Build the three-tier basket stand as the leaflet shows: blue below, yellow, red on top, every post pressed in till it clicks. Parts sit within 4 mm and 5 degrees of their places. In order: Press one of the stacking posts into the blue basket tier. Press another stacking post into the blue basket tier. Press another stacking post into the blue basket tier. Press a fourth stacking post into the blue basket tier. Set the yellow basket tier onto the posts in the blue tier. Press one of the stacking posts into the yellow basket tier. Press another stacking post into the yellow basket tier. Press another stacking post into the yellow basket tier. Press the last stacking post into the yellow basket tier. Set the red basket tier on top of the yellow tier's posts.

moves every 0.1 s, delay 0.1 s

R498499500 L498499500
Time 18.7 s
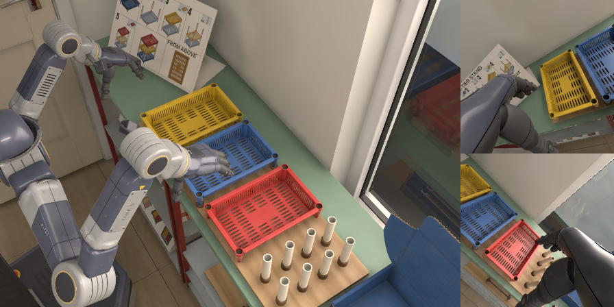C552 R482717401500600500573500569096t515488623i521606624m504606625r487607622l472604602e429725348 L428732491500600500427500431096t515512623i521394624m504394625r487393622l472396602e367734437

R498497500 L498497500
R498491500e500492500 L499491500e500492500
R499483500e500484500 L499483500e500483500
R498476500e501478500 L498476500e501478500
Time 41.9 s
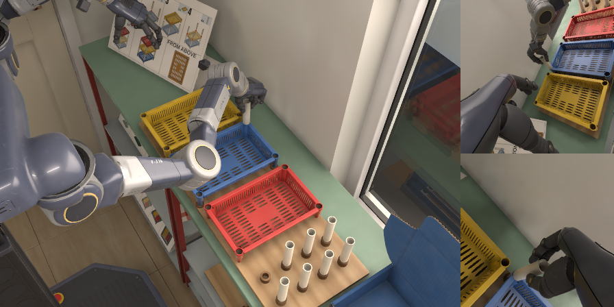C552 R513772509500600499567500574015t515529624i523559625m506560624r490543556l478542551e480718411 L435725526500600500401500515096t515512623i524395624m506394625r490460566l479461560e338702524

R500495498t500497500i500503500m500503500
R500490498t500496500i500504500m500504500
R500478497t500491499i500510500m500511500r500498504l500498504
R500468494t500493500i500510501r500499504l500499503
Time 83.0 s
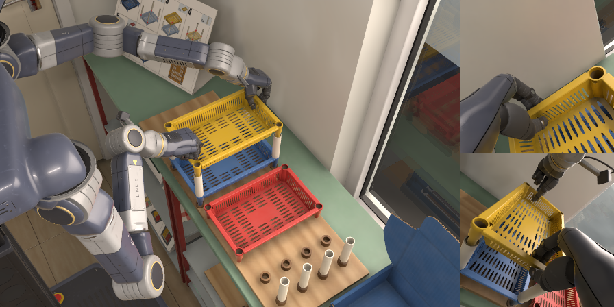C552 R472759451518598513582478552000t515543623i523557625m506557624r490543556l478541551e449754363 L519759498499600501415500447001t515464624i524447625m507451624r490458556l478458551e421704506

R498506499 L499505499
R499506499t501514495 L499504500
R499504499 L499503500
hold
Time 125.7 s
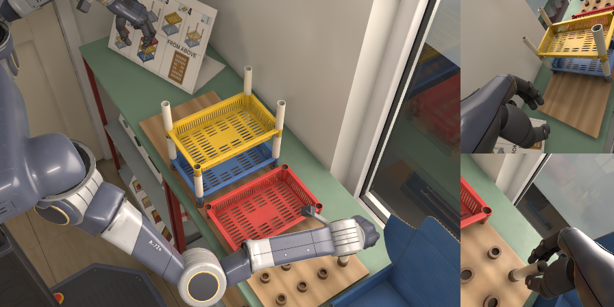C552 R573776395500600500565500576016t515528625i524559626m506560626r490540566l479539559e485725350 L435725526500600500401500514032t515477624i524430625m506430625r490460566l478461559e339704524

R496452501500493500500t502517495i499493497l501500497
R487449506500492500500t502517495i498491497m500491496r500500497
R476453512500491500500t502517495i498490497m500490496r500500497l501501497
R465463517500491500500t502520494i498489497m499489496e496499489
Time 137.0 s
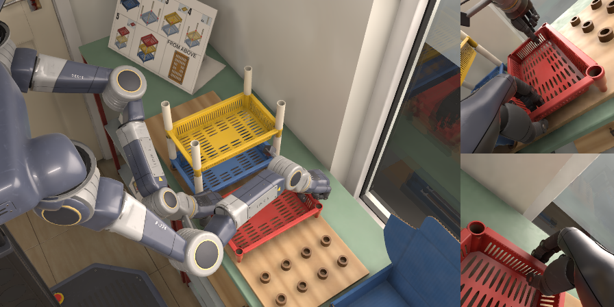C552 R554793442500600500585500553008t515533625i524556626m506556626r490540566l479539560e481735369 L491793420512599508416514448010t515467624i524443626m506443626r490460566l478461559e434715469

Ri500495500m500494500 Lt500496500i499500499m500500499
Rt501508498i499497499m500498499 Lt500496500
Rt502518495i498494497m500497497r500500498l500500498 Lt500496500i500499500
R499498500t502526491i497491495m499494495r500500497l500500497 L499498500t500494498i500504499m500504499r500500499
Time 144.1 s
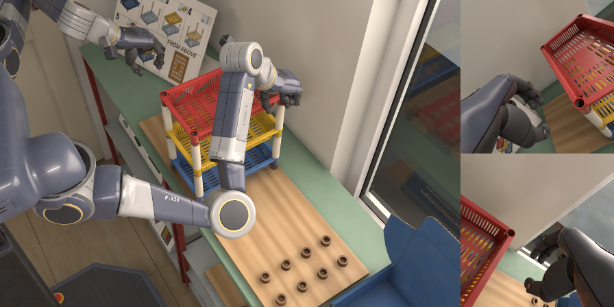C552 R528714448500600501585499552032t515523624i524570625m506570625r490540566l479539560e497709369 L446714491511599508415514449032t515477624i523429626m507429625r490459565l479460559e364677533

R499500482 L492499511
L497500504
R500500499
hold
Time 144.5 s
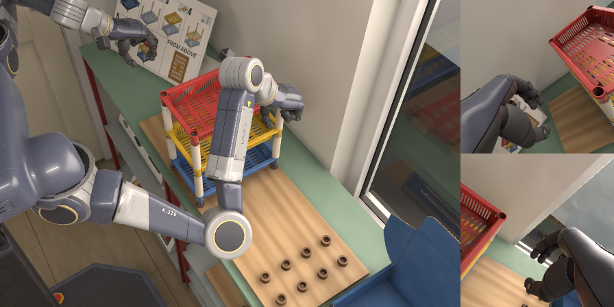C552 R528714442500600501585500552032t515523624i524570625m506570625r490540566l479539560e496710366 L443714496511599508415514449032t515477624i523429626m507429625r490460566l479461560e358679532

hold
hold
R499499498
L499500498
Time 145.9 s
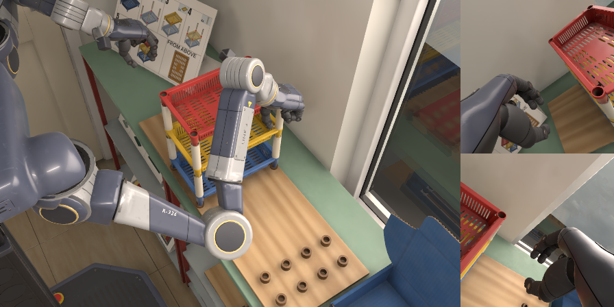C552 R528714442500600501585500552032t515523624i524570625m506570625r490540566l479539560e496711366 L443714495511599508415514449032t515477624i523429626m507429625r490460566l479461560e359679532

done
